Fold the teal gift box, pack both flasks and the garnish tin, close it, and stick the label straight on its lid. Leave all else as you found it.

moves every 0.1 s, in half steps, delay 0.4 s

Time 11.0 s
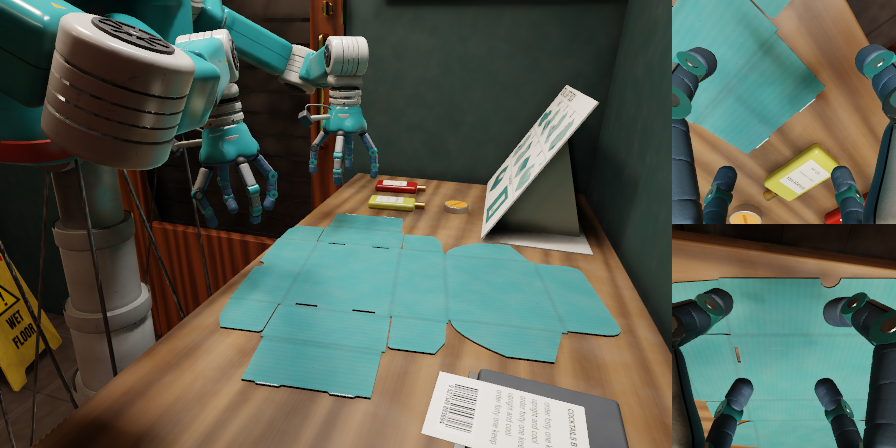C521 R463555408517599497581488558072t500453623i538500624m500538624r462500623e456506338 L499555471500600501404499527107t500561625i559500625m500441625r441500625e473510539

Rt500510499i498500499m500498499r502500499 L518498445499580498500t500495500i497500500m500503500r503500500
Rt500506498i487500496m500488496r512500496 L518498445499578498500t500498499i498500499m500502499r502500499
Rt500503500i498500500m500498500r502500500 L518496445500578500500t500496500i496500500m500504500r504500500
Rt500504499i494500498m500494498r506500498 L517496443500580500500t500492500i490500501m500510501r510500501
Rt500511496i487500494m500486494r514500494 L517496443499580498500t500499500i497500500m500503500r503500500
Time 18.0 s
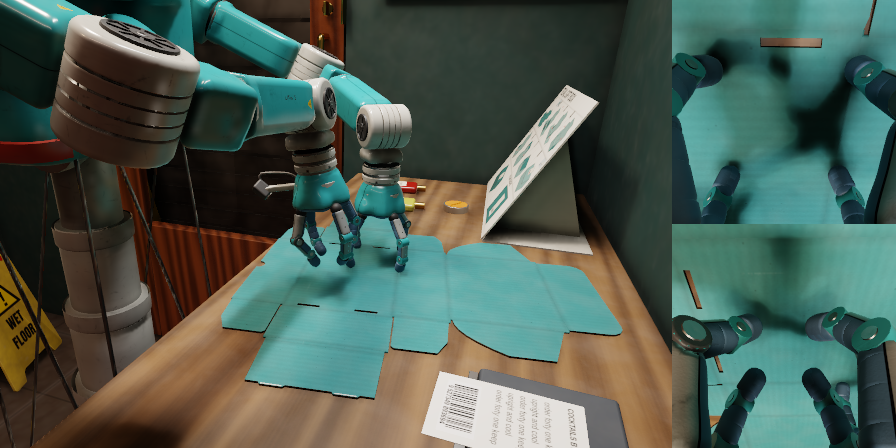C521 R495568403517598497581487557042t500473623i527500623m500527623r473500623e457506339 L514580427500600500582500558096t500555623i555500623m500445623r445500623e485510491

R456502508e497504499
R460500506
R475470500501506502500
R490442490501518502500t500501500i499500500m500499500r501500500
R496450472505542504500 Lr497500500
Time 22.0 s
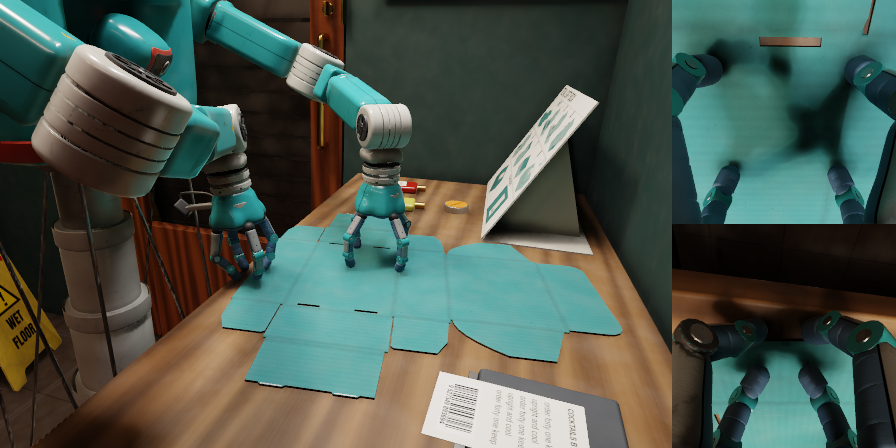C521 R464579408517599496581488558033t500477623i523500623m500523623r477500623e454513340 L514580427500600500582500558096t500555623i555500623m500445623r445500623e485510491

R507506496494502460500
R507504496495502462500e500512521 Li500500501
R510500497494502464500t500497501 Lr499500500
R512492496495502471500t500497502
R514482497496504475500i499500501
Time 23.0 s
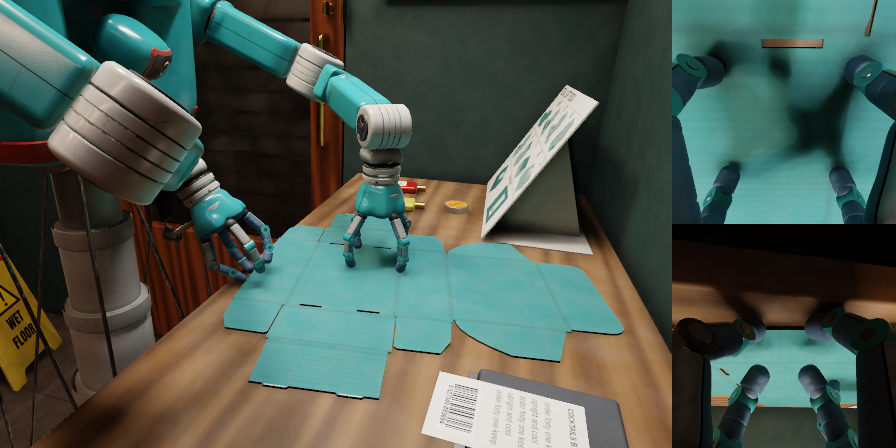C521 R466577408557582490569460561035t500475624i527500624m500523623r477500623e454516346 L514580427500600501582499558096t500555623i554500623m500445623r444500623e485510491

Li502500501r503500501
hold
hold
Lr504500501
hold
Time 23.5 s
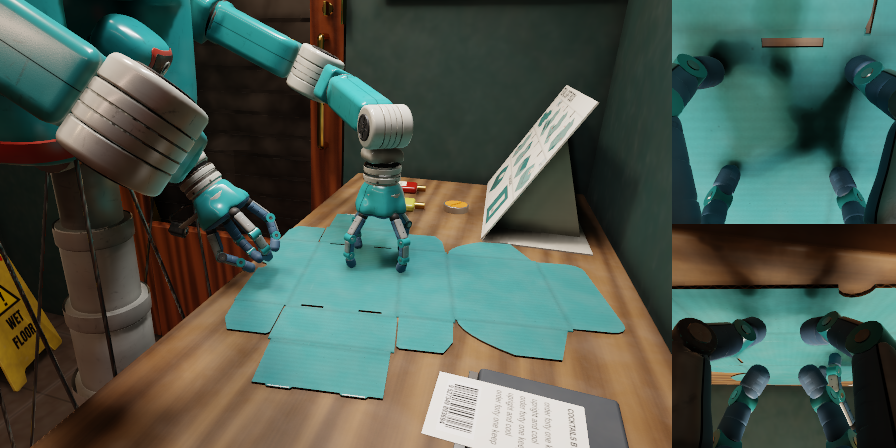C521 R469572407562578489566456561034t500476623i523500623m500523623r477500623e455514346 L514580427500600500582500558096t500555623i554500623m500445623r443500623e485510491

R502500499 Li503500501
Lt500500499r505500501
hold
R500498500 Lt500501500
R498502501503500514500 Lt500500501r505500501
R493510499506498540500 Li503500501
R490516499510498556500 Lr506500501
R490516499511498558500e499484469
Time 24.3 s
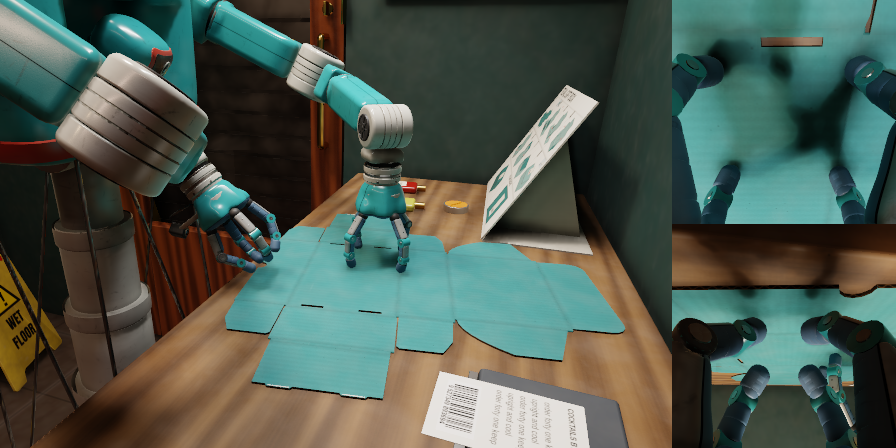C521 R469573407562578489566456561034t500476623i523500623m500523623r477500623e455514346 L514580427500600500582500557096t500555623i554500623m500445623r444500623e485510491

R494516501508498548500 Li503500501
R500516500505498529500 Lt500500499
R504514498503500514500 Lr506500501
R506510499
R506506499 Li503500501
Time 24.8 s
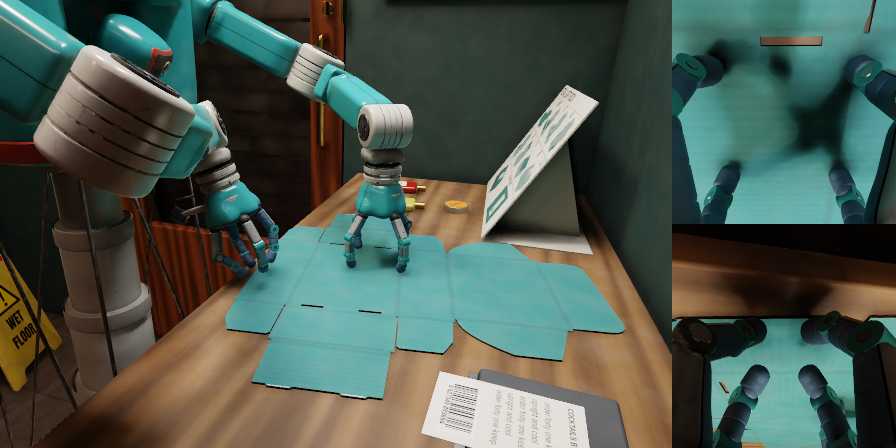C521 R466576407531595495577478559034t500476623i523500623m500523623r477500623e454512340 L514580427500600500582500557096t500555624i555500623m500445623r444500623e485510491

R511506499 Lr507500501
R512506498
R510506497
hold
R508506498t500499501
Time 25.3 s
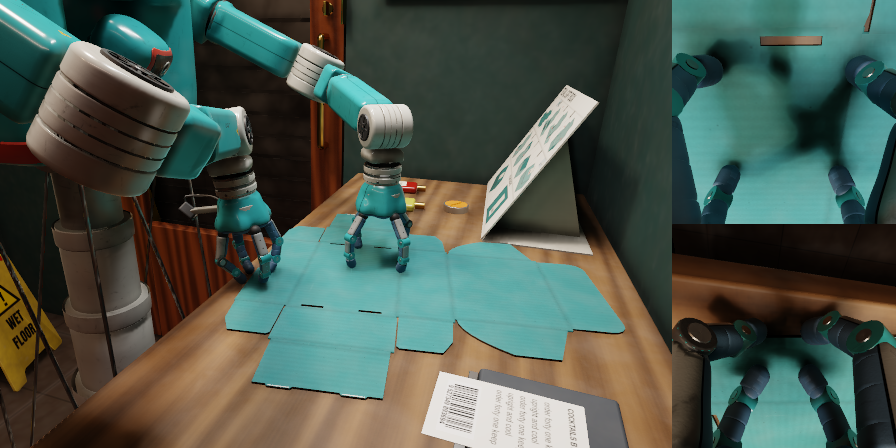C521 R466579407517599498580488559033t500477623i523500623m500523623r477500623e454512338 L514580426500600500582500557096t500555623i555500623m500445623r444500623e485510491

Ri500500501
Lr507500500
Rt500498502
R506506499496500488500
R504504498495500473500 Lm500499499
R504504498494502464500
R504504498494502460500 Lr504500501
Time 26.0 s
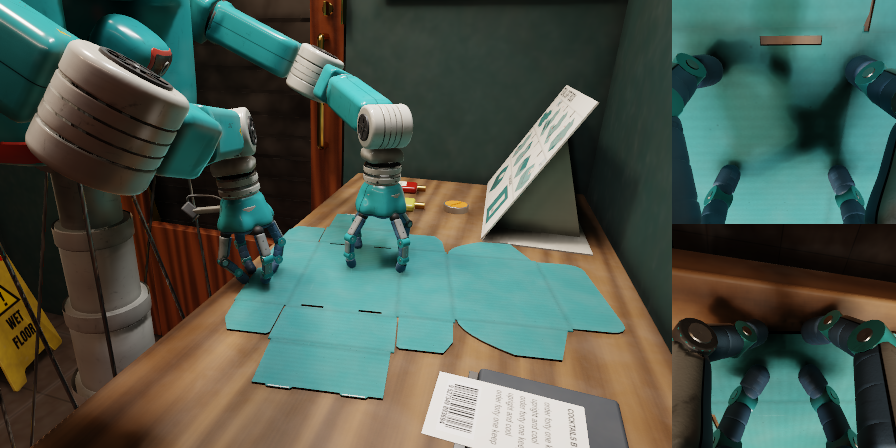C521 R467579407516599498580489559033t500477623i524500623m500523623r477500623e454512338 L514580426500600500582500557096t500555623i555500623m500445623r445500623e485510491

R504506498494502460500
R504506498494502460500t500497502 Lm500500501r503500501
R506506499495502466500
R508506498t500496502 Li504500500
Rt500495501 L493520504498500501500m500501500r502500501
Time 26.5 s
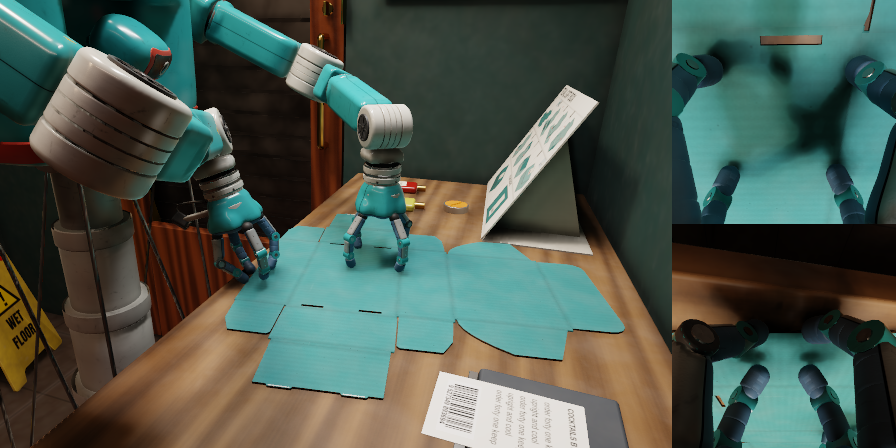C521 R467579407536593494575475560032t500478623i524500623m500523623r477500623e454513340 L514580427500600501582500557097t500555623i555500623m500445623r447500623e485510490

hold
hold
R510504497500502487500 Lm500501500r501500500
R508498498497502479500t500494502e501504515
R508492498497502479500i499500501
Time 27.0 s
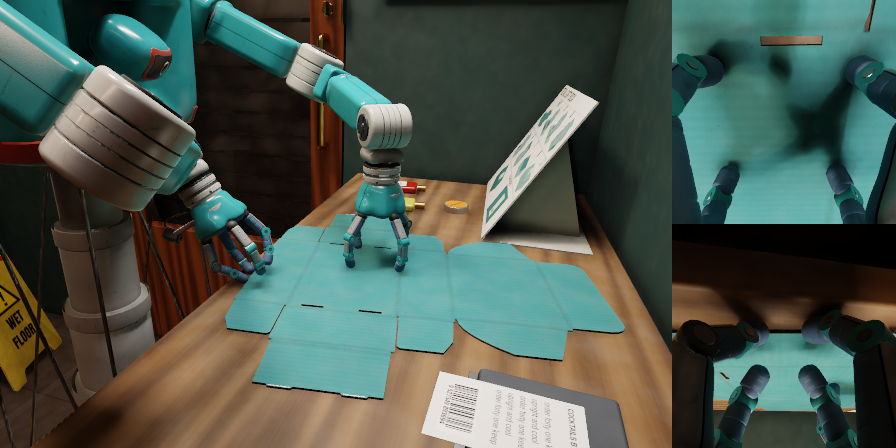C521 R466578407554584491569462561032t500478623i524500623m500523623r477500623e453517344 L514580427500600500582500557097t500555623i555500623m500444623r447500623e485510491

R511486499498502483500 Lr500500501
R513482500498502488500i497500500 Lm500502500
R516478500500502491500t500501500i495500499
R520474498t500504499i493500499 Li505500501r499500501
R526472497i492500498 Lm500500501
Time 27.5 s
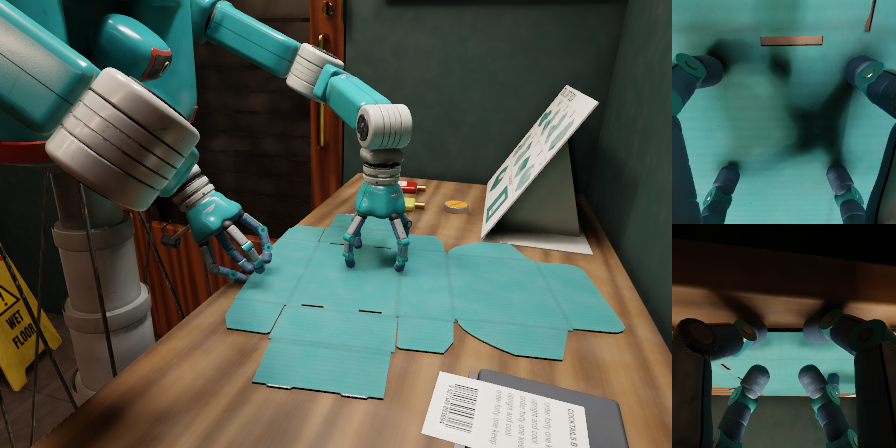C521 R465577407561578491565456562034t500475624i526500624m500523623r477500623e453517345 L514580427500600500582500557097t500555623i554500623m500445623r447500623e485510491

R521478497501502502500i497500499
R519478497501500506500i500500499 L493520504m500499500
R511484499i502500500 Lr498500501
R504492500 Lr497500500
hold
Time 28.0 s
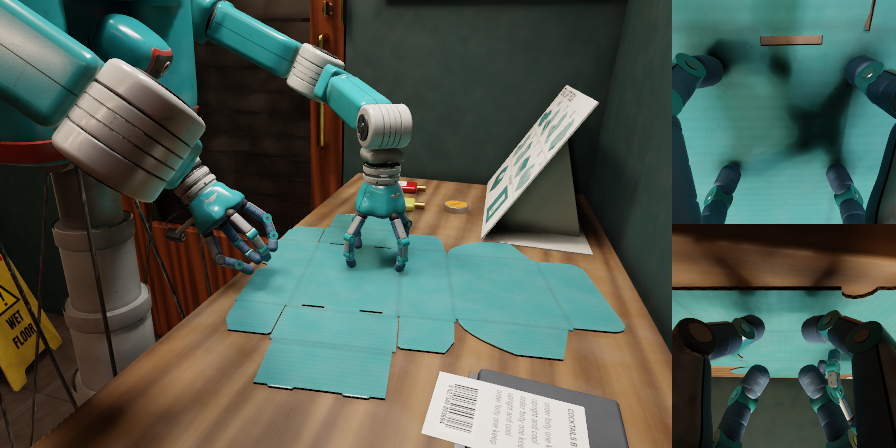C521 R469571407565575490563454562034t500476624i522500624m500523623r477500623e455514345 L514580427500600500582500557096t500555623i555500623m500446623r447500623e485510491

hold
R500502500513522511500 Li505500500r496500500
R498504501526544522500e483526489
R496504500530552527500
R496502500530550527500 Lr496500500
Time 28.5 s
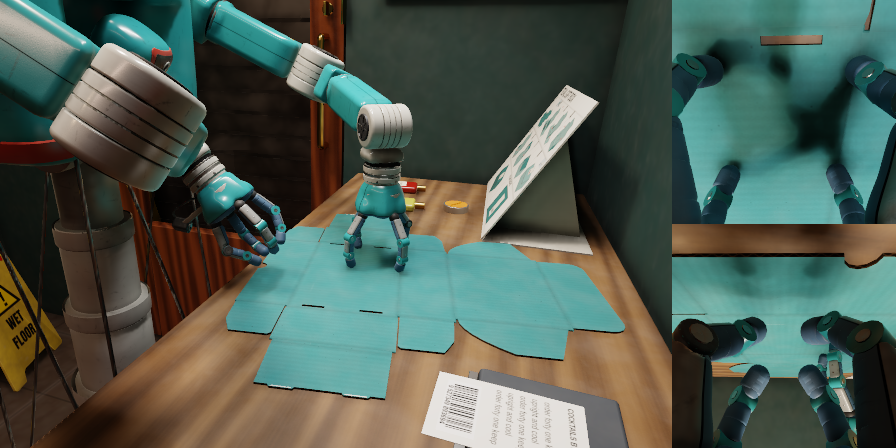C521 R471569406563577490564455562034t500476624i523500623m500523623r477500623e455512344 L514580427500600500582500557096t500555623i555500623m500445623r447500623e485510491

R496502500530550527500 Lr495500500
R497504499529550528500
R497504499524542523500
R500502500521534518500 Li506500500
R500500500512520509500 Lr494500500
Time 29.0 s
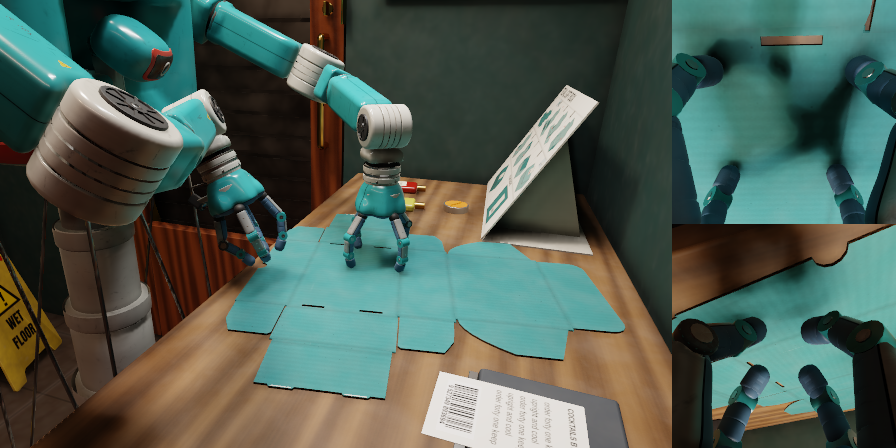C521 R470571407539592490592463515034t500476624i523500623m500523623r477500623e449521340 L514580427500600500582500557096t500555623i555500623m500445623r447500623e485510491

hold
R500498500500500500500 Lm500501500
Lr493500500
Rr499500500 Li506500501
R501498502t500493502i510500503m500507502r489500503 Lm500501501
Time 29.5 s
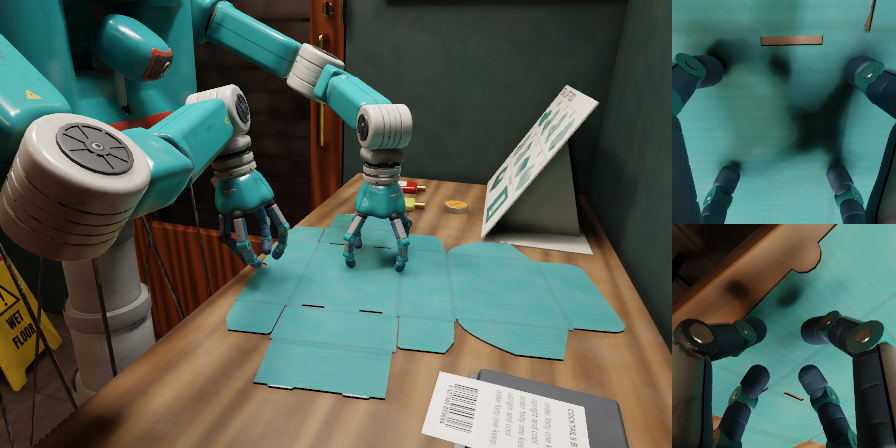C521 R469572406524597496596476486034t500476624i523500623m500523623r477500623e444526338 L514580427500600500582500557096t500555623i555500623m500445623r447500623e485510491

Rt500477504i533500504m500523504r473500504 Lr493500500
Rt500461502i556500496m500538502r441500494 Li507500501r493500500
Rt500460498i561500485m500541498r438500484
Ri545500482m500532496
Rt500484496r476500486 Li507500500
Ri511500491r489500492 Lm500500499
hold
Rt500503500i503500497m500498500
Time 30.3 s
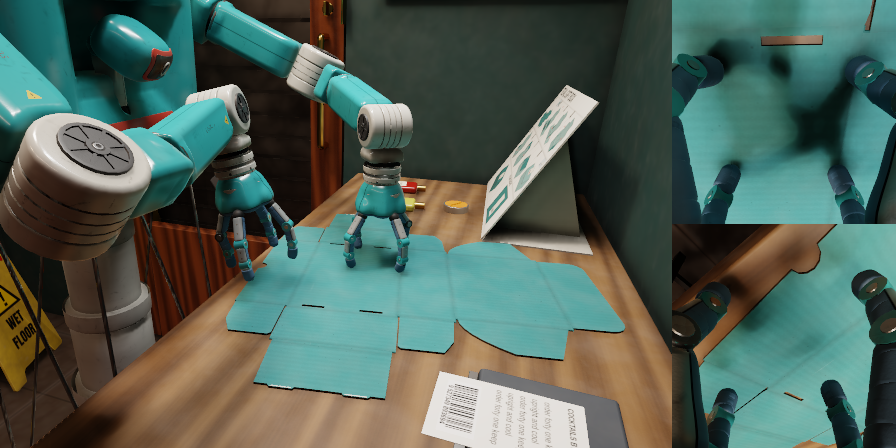C521 R469572407524597496596476486110t500437626i579500621m500560626r421500620e444526338 L514580427500600500582500557096t500555623i554500624m500446624r445500623e485510491

R500500500 Li508500500m500499500
Rt500505500m500497500 Lr493500499
R500502500t500503500m500498500
Rt500506501i500500501m500492502r501500501e502494499
R500502500t500502500i501500500m500498500r500500499
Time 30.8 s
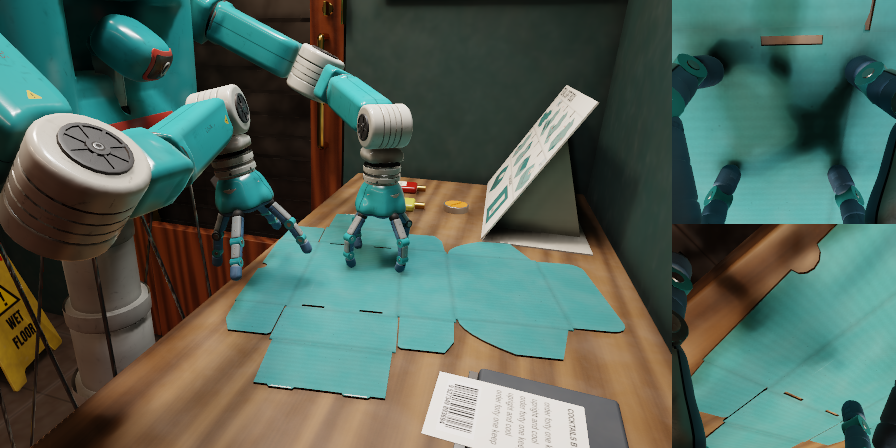C521 R469572407524597496596476486126t500428623i595500609m500571624r404500609e444526338 L514580427500600500582500557096t500555623i554500623m500446623r445500623e485510491

Rt500503499m500497499 Li508500499r498500500
R500502500t500502499
Rt500503500m500495499 Lm500501500r501500500
R500500500t500503500m500497499 Lr502500501
R500500500t500503500m500496500 Lr503500501
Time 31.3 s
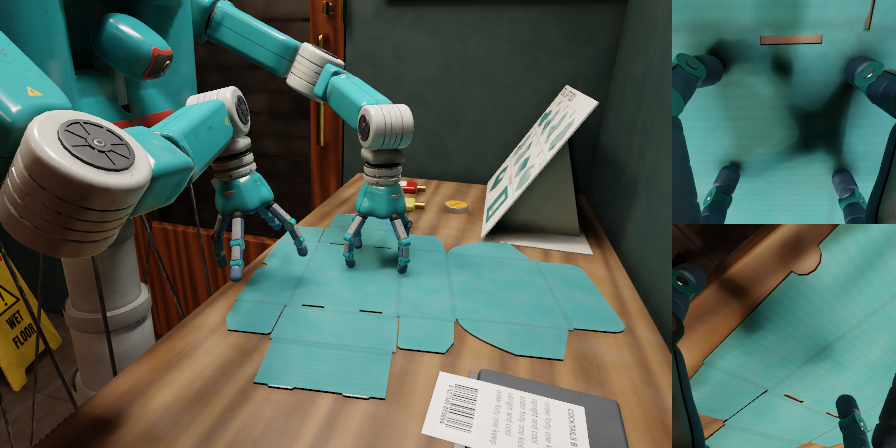C521 R469572407524597496596476486117t500435624i597500608m500565625r405500609e444525338 L514580426499600501582500557096t500555623i555500623m500445623r440500623e485509490

R500502500t500503500m500496500 Lm500501501
R500502500t500506500m500495500 Li507500500r504500501
Rt500508500m500495500 Lr505500501
R500500500t500510500m500495500 Lr506500501
R500502500m500495500 Lr507500501
Rt500506500m500495500 Lt500500501i507500501r508500501
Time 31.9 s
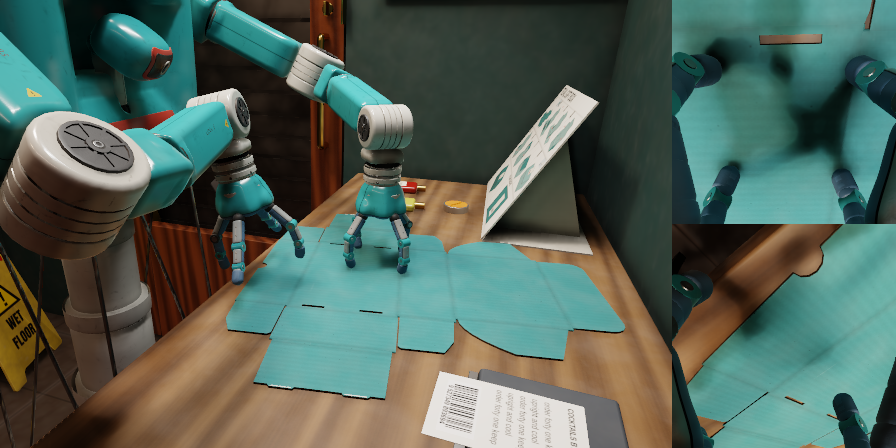C521 R469573407524597496596476486107t500440623i596500609m500560623r407500612e444525338 L514580426500600500582500557096t500555623i555500623m500445623r441500623e485510491

R498500501t500504500m500495500
R498500501t500506500m500495500 Lr509500501
R501502502m500495500
Rt500503500m500495500 Lt500498500i497500501m500505501r507500501
R500500500t500504498m500495500 Lt500494500i490500500m500510500r511500501
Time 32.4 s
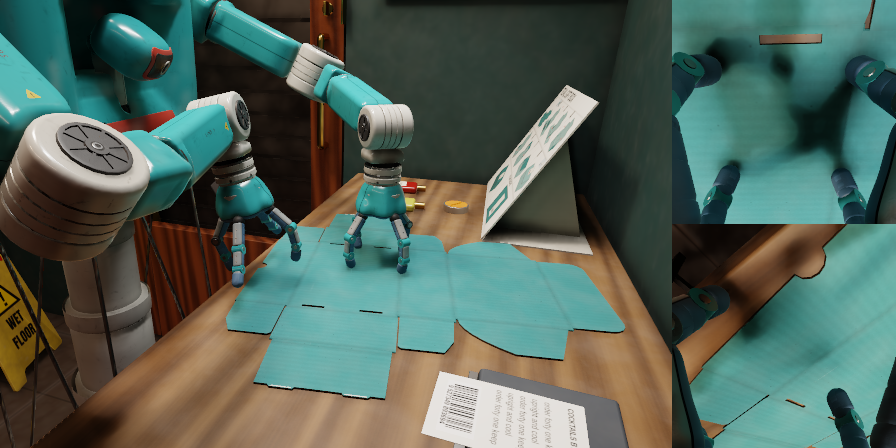C521 R469574406524597496596476486090t500450623i596500609m500553623r407500612e444525338 L514580426499600500582500557096t500555623i555500623m500445623r441500623e485510491

R498500501t500504497m500495500 Lt500493500i488500500m500512500r512500501
R500502500t500504497m500495499
Rt500505495m500491494 Li491500500m500507500r510500500
Rt500505495m500495496 Lt500498500i494500501m500503500r506500500
R500500500t500505495m500495495 Lt500499500i496500501m500501500r504500500
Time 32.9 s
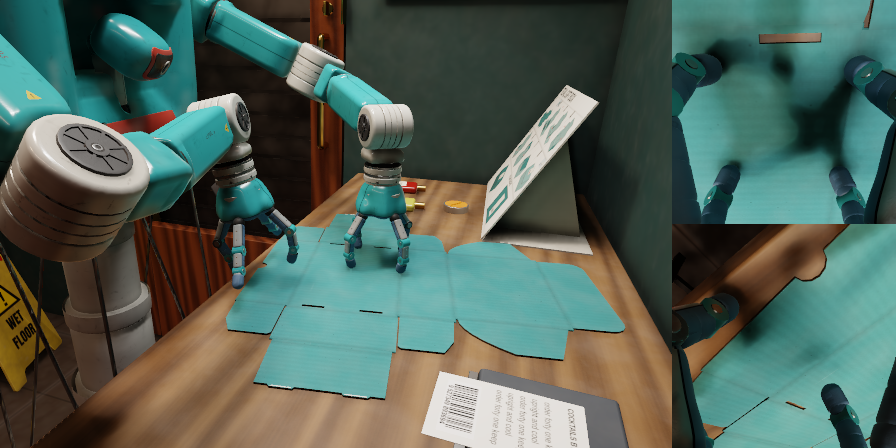C521 R469575407524597496596476486075t500457622i596500609m500546623r407500612e444526338 L514580426500600500582500557094t500553623i555500623m500446623r444500623e485510491

R500502500t500504496m500496495 Lt500501500i497500501m500499501r501500501
R500502500m500496495 Li498500501
R500504500m500496495 Lt500502500i499500501m500498501r500500501
R502510499t500501499m500496496
R503516501t500502498 Lm500497500r499500500
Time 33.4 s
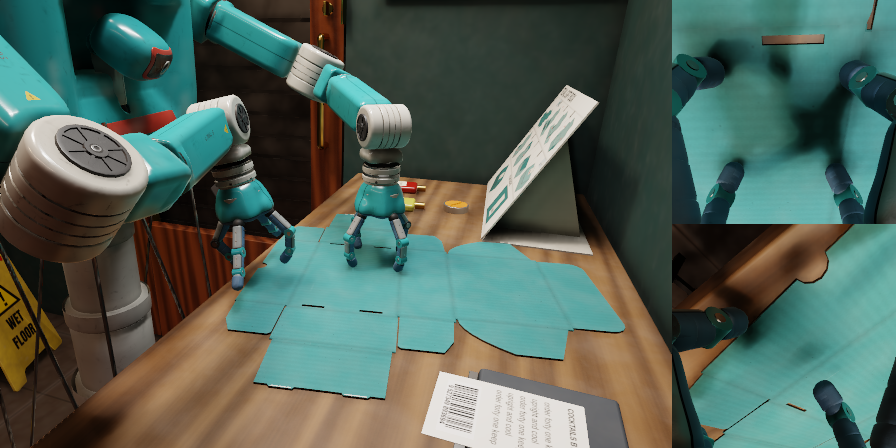C521 R469575407524597496596476486060t500464616i596500609m500538619r407500612e444526338 L514580427500600500582500557088t500551623i553500622m500450623r448500623e485510491

R501522502t500502497 Lt500502500i500500501
R500522500t500503500i499500500m500495498r497500497
R500518500t500505500i497500502m500490496r499500499 Lr498500500
R500510500t500501500i501500499m500500499r496500497 Lt500502500
Ri502500498m500503501r498500498
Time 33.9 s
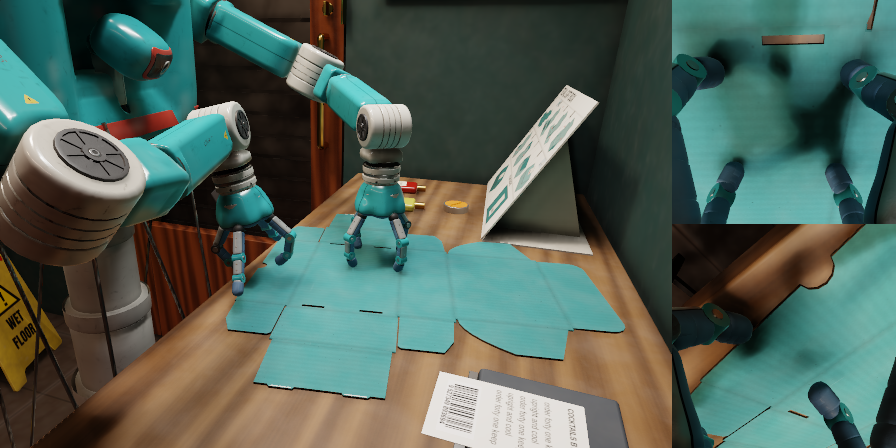C521 R469578407524597496596476486051t500467613i596500609m500531612r407500612e443527338 L514580427500600500582500557088t500552623i554500622m500450623r448500623e485510491

R502500499i502500498
Rt500497500i503500497r497500497
Ri502500498r498500498
R502500499500500496500i502500498r498500498 Lm500496501
R504502500500500491500t500498501
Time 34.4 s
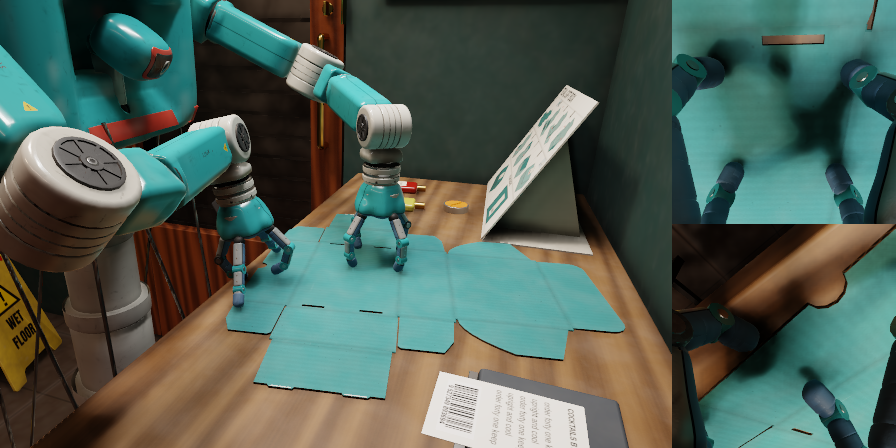C521 R469582407524597496596476486042t500472611i593500611m500527610r407500612e441528338 L514580427500600500582500557089t500552623i554500622m500450623r448500623e485510491

R508502498500500491500i502500498
R512504498
R517506498r496500497
R516506496i504500497
Rt500501502
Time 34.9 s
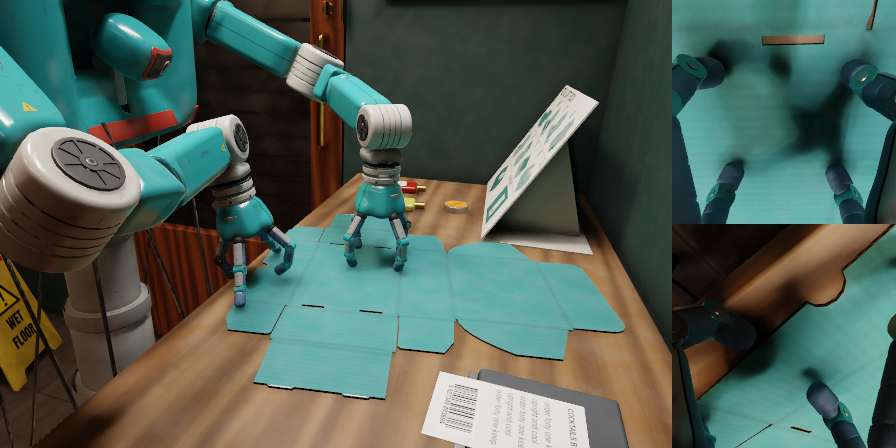C521 R469581407527596496595473486048t500469610i591500613m500530611r410500614e441528338 L514580427500600500582500557089t500552623i553500623m500450623r448500623e485510491

Rr497500497
R505506497t500501502i503500497r497500497
Rt500501502i503500497r497500497
R505504497497500495500i503500497r498500498
R505502497496500484500i502500498
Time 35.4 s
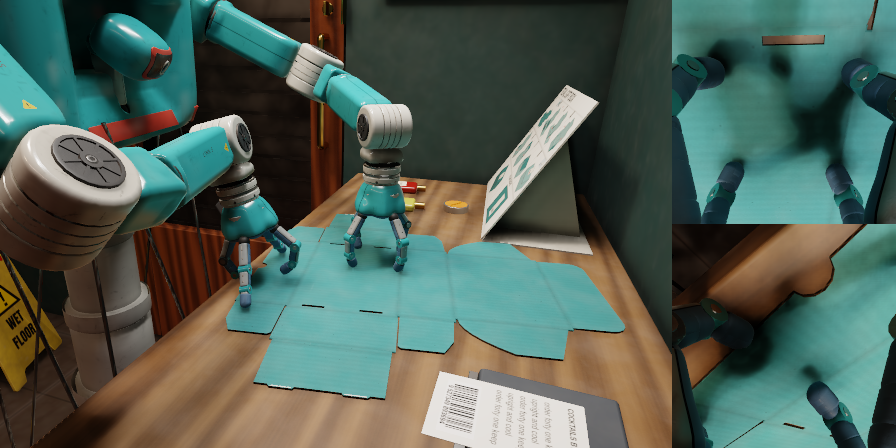C521 R471581406528596496595472486049t500468610i592500613m500530611r407500612e442528338 L514580427500600500582500557089t500553623i553500623m500450623r448500623e485510491

R504500498495500471500
R504498498495502466500t500502501r498500498e496506502
R501496497494502464500t500502501i502500498r498500498
R504492498494502464500i504500496r498500498
R502488499495502466500t500501501
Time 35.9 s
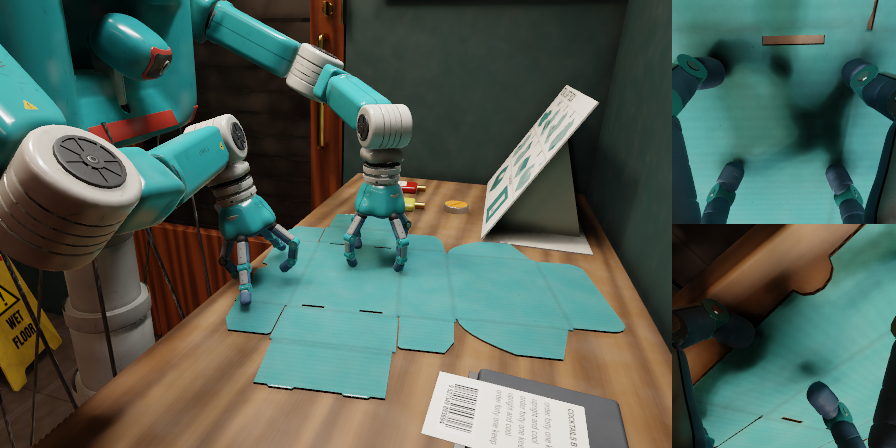C521 R471580407537593495592463487049t500468612i592500612m500530611r408500612e441528338 L514580427500600500582500557089t500553623i553500623m500450623r448500623e485510491

R502484499495500471500t500501501
R504480498497500477500r496500497
R506474499499500485500t500500499
R509472500498500492500t500499498
R512474498r497500497e513486500
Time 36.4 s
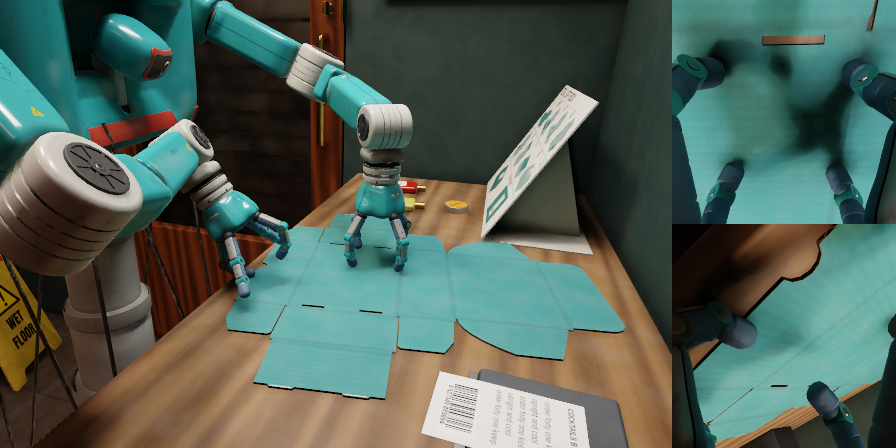C521 R471577406559581491580441488046t500471613i592500612m500530611r410500614e441530339 L514580427499600500582501557089t500553623i553500623m500450623r448500623e485510491

R512476498r497500497
R509484500r497500497
Rr498500498
hold
hold
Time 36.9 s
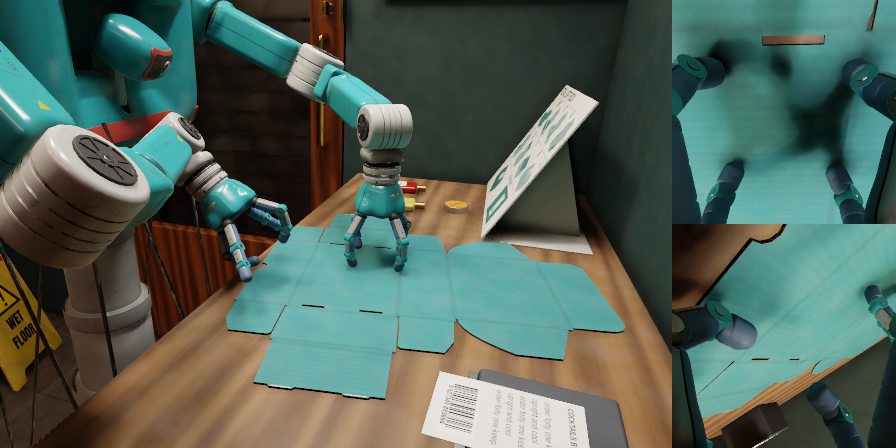C521 R473570406566574490574433489047t500470611i592500612m500530611r407500611e442528340 L514580427499600500582501557089t500553623i553500623m500450623r448500623e485510491

R494516501505500527500r498500498
R488532502508500553500r496500496
R487538500509500559500e498500492
R489536501508500553500
R495528503506500536500
R497522504504500520500
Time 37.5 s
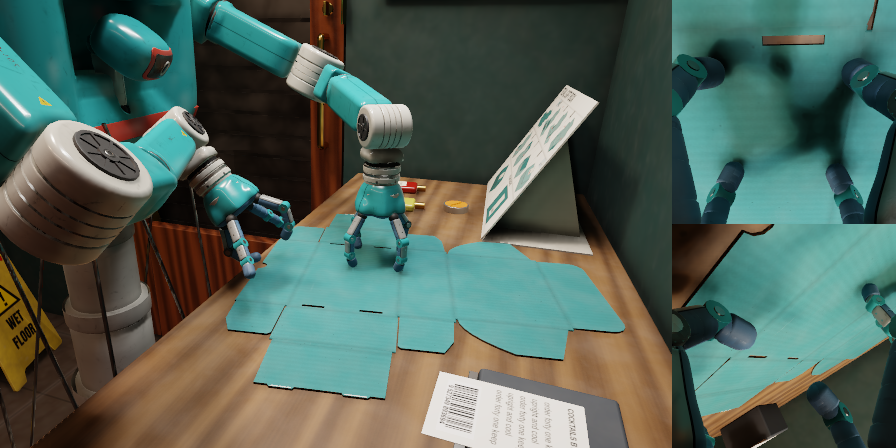C521 R473571406560579491578439488047t500470611i592500612m500530611r408500613e443527339 L514580427500600500582501557089t500553623i553500623m500450623r448500623e485510491

R498518501
R502516499
R506510499
R512504498t500499501
R516504496
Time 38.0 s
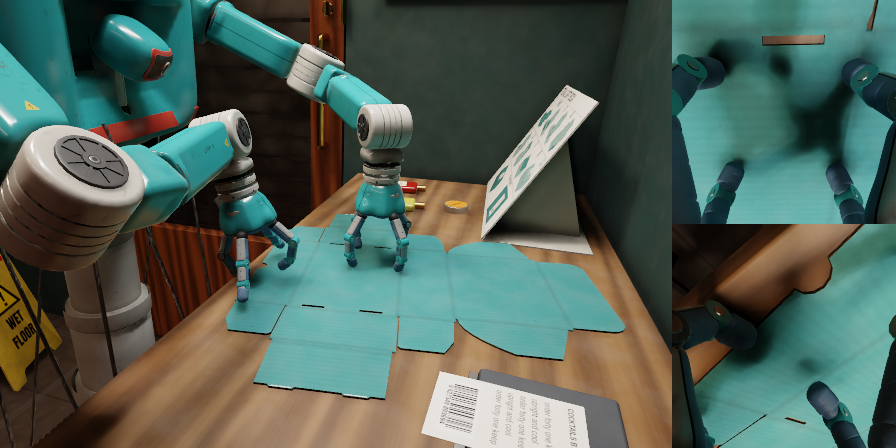C521 R470580407525597496596475485047t500470611i592500612m500530611r408500612e442528338 L514580427499600500582501557090t500553623i553500623m500450623r448500623e485510491

R516504496t500499502
R514504497499500498500
hold
Rt500503502
hold
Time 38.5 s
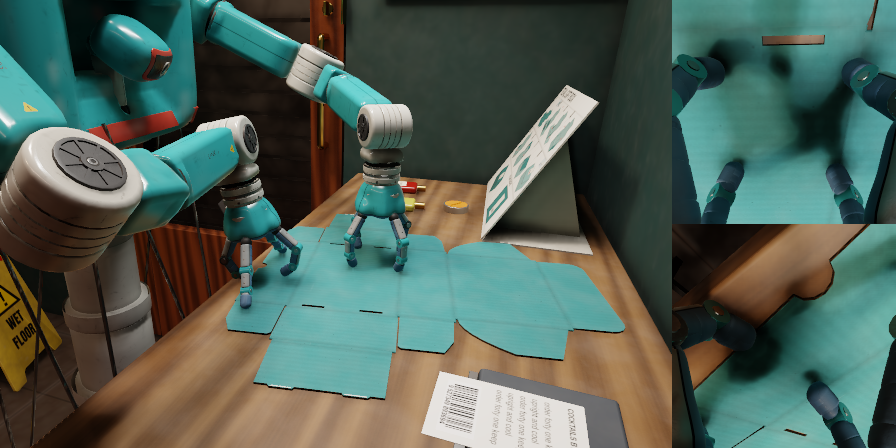C521 R471582407523597497596477486048t500469610i592500612m500530611r408500612e442528338 L514580427500600500582500557090t500553623i553500623m500450623r447500623e485510491

Rt500504502
R507500496497502486500t500505502
R505496497495502473500
R505494497494500469500
R507492496496500468500t500505501
R507492496496502472500t500506500
